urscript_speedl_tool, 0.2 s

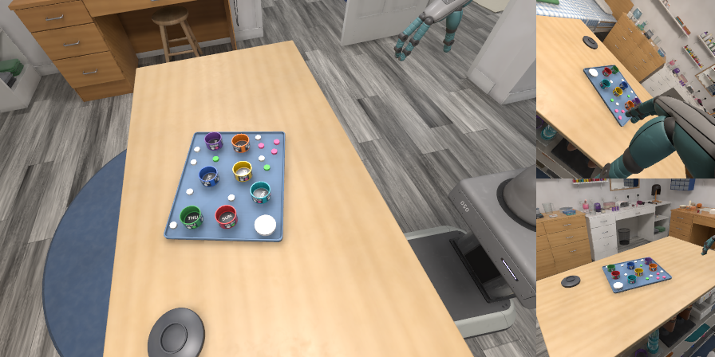R 301 312 534, 0 100 0, -98 0 -18, 81, tips 13 -10 103, 18 89 104, 3 90 105. Base. Camera 606, -5 81 59, 100 6 0

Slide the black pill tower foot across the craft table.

speedl(in_tool([0.000, 0.004, 0.001, 0.00, 0.00, 0.00]), a=5)
rq_move(0)
set_thumb([0.000, 0.000, 0.000])
set_index([0.000, 0.000, 0.000])
set_middle([0.000, 0.000, 0.000])
set_base([0.238, 0.016, 0.14])
